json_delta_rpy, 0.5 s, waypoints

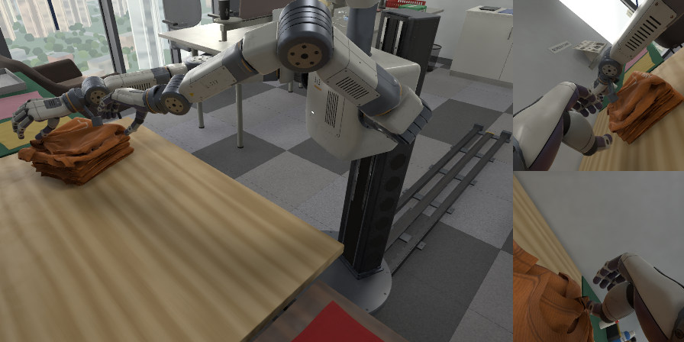R 918 -301 919, 63 -25 -74, 76 40 51, 30, tips 15 25 124, 21 69 125, 4 69 125, -13 70 122, -27 72 109. L 676 -130 986, 52 -29 -80, -45 71 -54, 46, tips 15 -16 124, 21 -77 125, 4 -78 125, -12 -78 121, -28 -80 109. Base. Camera 683 783 1387, -33 -77 -55, -92 40 0

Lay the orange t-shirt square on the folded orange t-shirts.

{"right": {"position": {"x": -9.3, "y": -4.9, "z": 38.7}, "rotation": {"roll": 0.9, "pitch": 3.7, "yaw": -1.6}, "grip": 0.40, "thumb": {"thumb_x": -0.1, "thumb_y": -4.7, "thumb_z": 0.0}, "index": {"index_x": 0.0, "index_y": 3.9, "index_z": 0.0}, "middle": {"middle_x": 0.0, "middle_y": 3.9, "middle_z": 0.0}, "ring": {"ring_x": 0.0, "ring_y": 3.7, "ring_z": 0.0}, "little": {"little_x": 0.0, "little_y": 4.0, "little_z": 0.0}}, "left": {"position": {"x": -0.1, "y": 0.1, "z": 0.1}, "thumb": {"thumb_x": 0.2, "thumb_y": -0.5, "thumb_z": 0.0}, "index": {"index_x": 0.0, "index_y": -0.1, "index_z": 0.0}, "middle": {"middle_x": 0.0, "middle_y": -0.1, "middle_z": 0.0}, "ring": {"ring_x": 0.1, "ring_y": 0.4, "ring_z": 0.0}, "little": {"little_x": 0.1, "little_y": -0.2, "little_z": 0.0}}}
